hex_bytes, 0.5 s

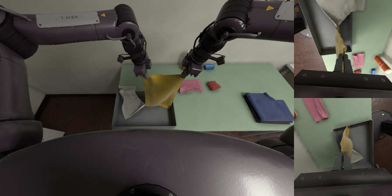R 193 405 350, -12 98 13, -15 12 -98, 4. L -5 432 366, 22 97 8, 15 -11 98, 3. Base. Head 0 62. Camera 851, 0 89 47, 100 0 0

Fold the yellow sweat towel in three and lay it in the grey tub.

7725A98608F17F87DEF1C81896784F7007FA836FFF800800800800800
